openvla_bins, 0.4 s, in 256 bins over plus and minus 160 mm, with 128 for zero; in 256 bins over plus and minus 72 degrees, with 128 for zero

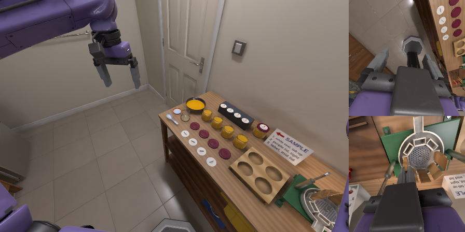R 660 357 429, 0 71 70, -56 -58 59, 5. L -178 -114 432, 0 70 71, 99 8 -8, 94. Base. Camera 708, 0 -70 -71

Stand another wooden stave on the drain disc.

128 133 133 128 128 128 0 128 128 128 128 128 128 255 128 128 128
